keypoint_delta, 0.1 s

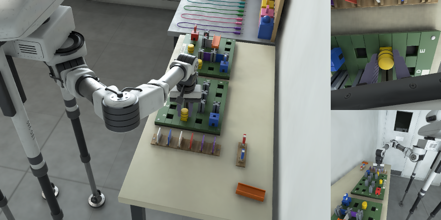R 72 935 978, 0 100 -1, -100 0 5, 28. Base. Camera 1807, 0 69 73, 100 0 0

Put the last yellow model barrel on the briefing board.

R500507500472500501528500499 B500500500
